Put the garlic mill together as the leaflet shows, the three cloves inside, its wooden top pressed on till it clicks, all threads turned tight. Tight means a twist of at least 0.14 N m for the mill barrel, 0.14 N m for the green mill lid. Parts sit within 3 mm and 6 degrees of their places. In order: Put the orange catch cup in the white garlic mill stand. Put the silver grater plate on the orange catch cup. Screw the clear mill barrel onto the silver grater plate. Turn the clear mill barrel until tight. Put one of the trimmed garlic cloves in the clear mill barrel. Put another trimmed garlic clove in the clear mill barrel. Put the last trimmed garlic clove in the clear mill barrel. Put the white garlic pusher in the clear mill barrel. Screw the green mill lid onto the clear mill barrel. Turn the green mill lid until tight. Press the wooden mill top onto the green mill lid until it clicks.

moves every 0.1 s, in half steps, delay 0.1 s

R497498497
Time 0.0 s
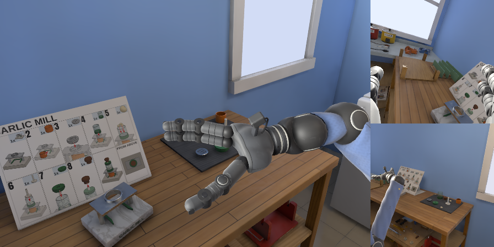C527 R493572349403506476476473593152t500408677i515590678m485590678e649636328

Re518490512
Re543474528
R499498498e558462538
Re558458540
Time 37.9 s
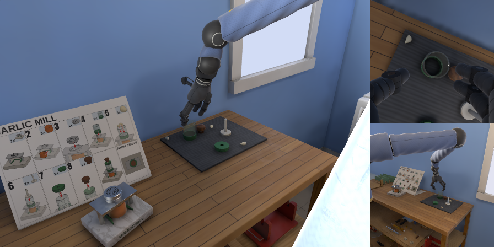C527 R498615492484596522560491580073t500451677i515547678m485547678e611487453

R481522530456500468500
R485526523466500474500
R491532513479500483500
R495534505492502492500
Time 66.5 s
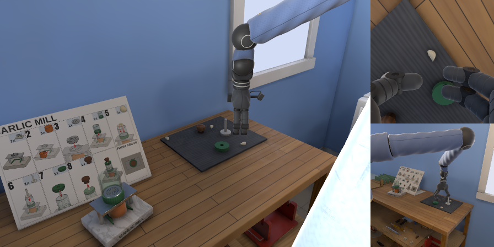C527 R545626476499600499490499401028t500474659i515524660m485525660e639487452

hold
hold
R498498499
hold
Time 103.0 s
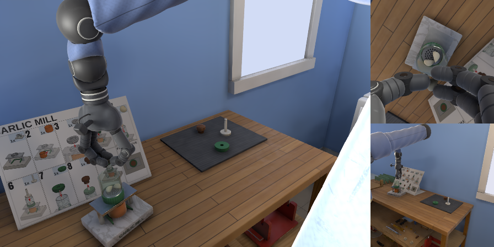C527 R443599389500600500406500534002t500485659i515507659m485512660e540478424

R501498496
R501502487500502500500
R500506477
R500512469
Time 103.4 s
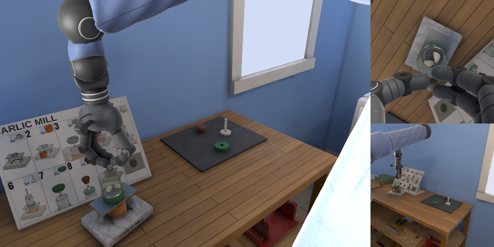C527 R443600387500600500406500534002t500485659i515508659m485512660e539478424

R498514463
R499516465
R499516473
R500514484
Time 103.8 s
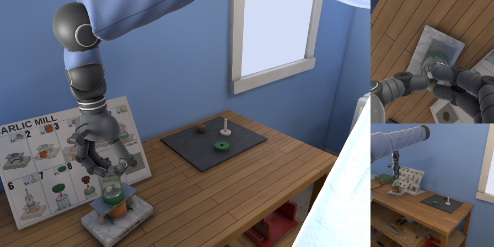C527 R443603380500600500406500534003t500485659i515508659m485512660e536481422

R502508491m500498499
Rt500501500m500499500
Rt500499500i500501500m500501500
Rt500497500i500503500m500502500
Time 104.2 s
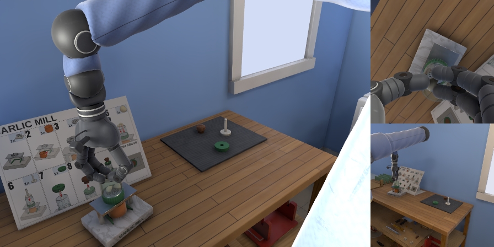C527 R443605380500600500406500534003t500485659i515508659m485512661e536482422

R499498498t500496500i500504500m500504500
Rt500495500i500506500m500505500
Rt500495500i500510501m500507500
hold
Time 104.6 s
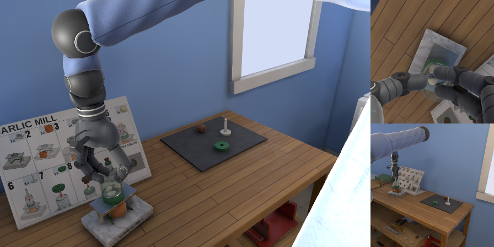C527 R443605380500600500406500534012t500480659i515513659m485516661e536482422

hold
hold
hold
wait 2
R499490502t500501500
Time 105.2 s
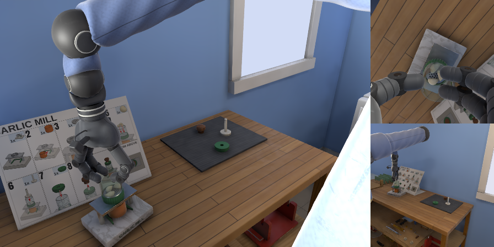C527 R443605380500600500406500534020t500477659i515520660m485520661e536482422

R497482505
R496474509
R495468512
R495470512
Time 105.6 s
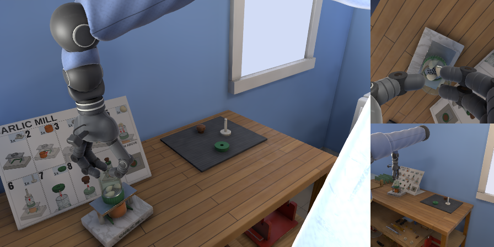C527 R442599382500600500406500534019t500478659i515520660m485520661e537480422

R496478507e504488499
R497488503e501490498
hold
hold
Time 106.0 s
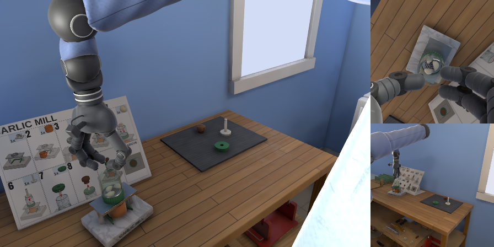C527 R441597383500600500406500534019t500478659i515520660m485520661e537477422

Rt500499500i500501500
Rt500492508i500509507m500508507
Rt500473518i500530518m500530518
Rt500447520i500548519m500548519
Rt500441510i500555511m500555511
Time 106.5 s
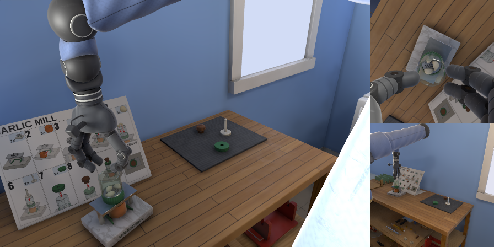C527 R441597383500600500406500534071t500453676i515547677m485546678e537477422

Rt500458501
Rt500477496i500520498m500521498
Ri500512498m500512498
Rm500507498
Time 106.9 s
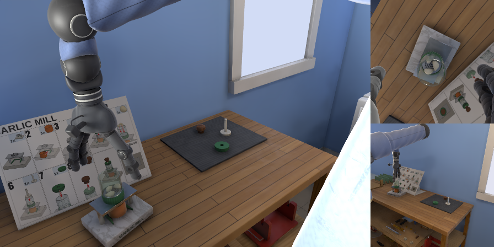C527 R441597383500600500406500534152t500408677i515588679m485588679e537477422

R502496499501498502500t500504500i500498499m500498499
R507496502504492507500t500512500i500489499m500489499
R515494508508484512500t500512500
R527492516513472519500t500511499i500490499m500490499
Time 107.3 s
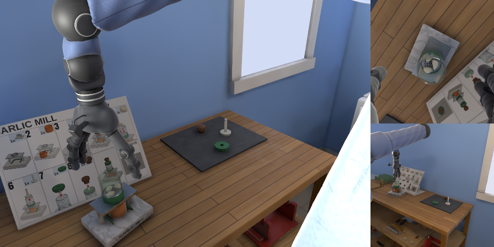C527 R442597384496600502404495529139t500418677i515580678m485579678e541476424

R538488525522460527500t500508500i500488500m500489500
R551488534532446533500t500506500i500488500m500488500e591462544
R560486544540436535500t500506500i500488500m500488500e601460543
R565488549547430529500t500506500i500488500m500488500e600464539
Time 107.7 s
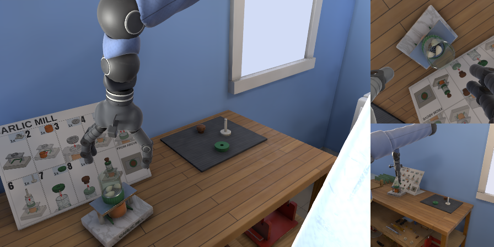C527 R451595392470594518405472488117t500427677i515567678m485566678e558468432

R566490555556428522500t500507500i500488500m500488500e595474537
R567494557559430513500t500508500i500488500m500488500e584480529
R565494555561434504500t500509500i500488500m500488500e580488526
R562496554561438496500t500509499i500488500m500488500e570490521
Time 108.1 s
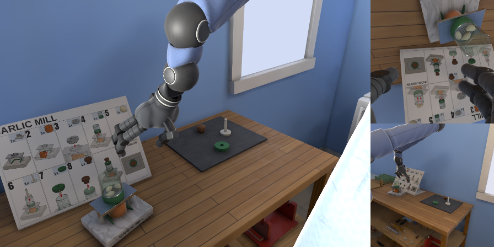C527 R467593406446577534433485427090t500438677i515551678m485551678e576462438

R560496552561442488500t500509499i500488500m500488500
R558498553559444482500t500509500i500488500m500488500
R558502553559446474500t500510500i500488500m500488500e557490514
R558502555558448470500t500512500i500488500m500488500e552484507
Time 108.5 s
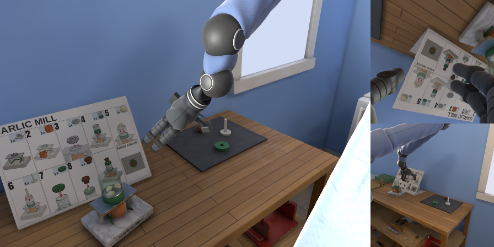C527 R480593418442569542469529409065t500449677i515537678m485537678e589459440

R558502555557448464500t500512500i500488500m500488500e550478501
R559504557557448460500t500512500i500490500m500490500
R561504558556448456500t500512500i500495500m500495500
R561504558555448452500t500512500i500496500m500496500e538476496
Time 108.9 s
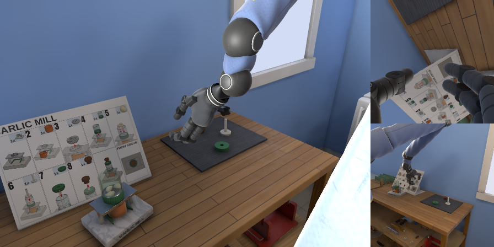C527 R491594429444568548511563423042t500462677i515526678m485527678e599455440

R561508558555448450500t500512500i500498500e531474492
R559508557554448448500t500501499i500497499m500496499
R558510555550448449500t500501500i500499500m500499500
R559510557550450447500t500503500i500498500m500498500e528486497
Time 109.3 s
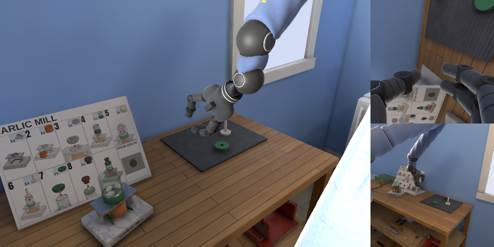C527 R506596444450568554564571470032t500469676i515524678m485524678e605450438

R561514556549450445500t500512497i500494498m500494498e517484493
R556516553546450446500t500518495i500488496m500488496e515490496
R554516554544452447500t500499500i500501500m500501500e538512510
R553516552542454447500t500494503i500506502m500506502e561536525
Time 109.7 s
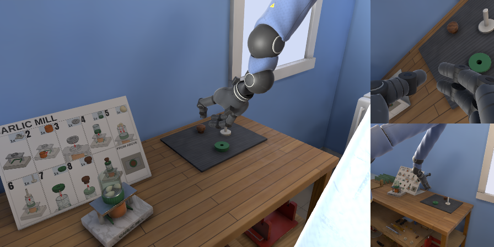C527 R517599455456567559588547513011t500483673i515516675m485516675e610448438

R555520551540456448500e570550531
R556520553539454446500e574552528
R553524550539456444500e569554527
R550522549537456446500e568552521
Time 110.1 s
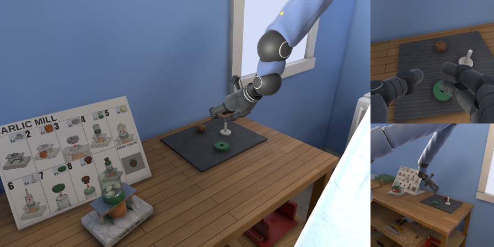C527 R530605468462566565585496553028t500474677i515524678m485524678e625457443

R547524545535458447500e572562522
R547522543532462450500e591578523
R541520537526468458500e590580519
R528514528519476470500e573566511
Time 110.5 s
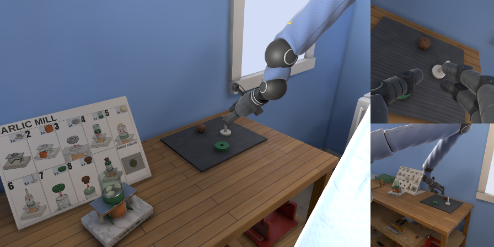C527 R539610476467565569563461567028t500474677i515525678m485524678e641471447

R514506515511486480500e550548507
R505500503506494490500e526526503
hold
hold
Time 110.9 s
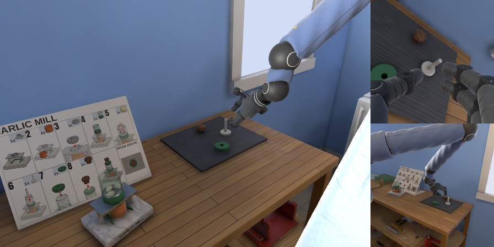C527 R541611478468564570555452569028t500474677i515525678m485524678e646476448

hold
R496498507e517516502
R493498521e530528502
R490502538e545552505
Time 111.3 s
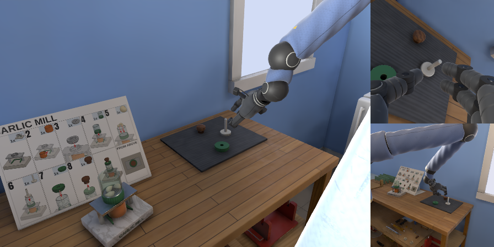C527 R540611482468564570555452569028t500474677i515525678m485524678e649479448

R483506552501500502500e555572506
R481516561e537564507
R481522561
R481528546
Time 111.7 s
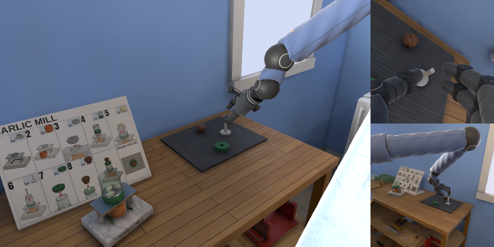C527 R537615495468564570555453569028t500474677i515525678m485524678e654489450

R486532533
R491538519
R493534512
R495522505
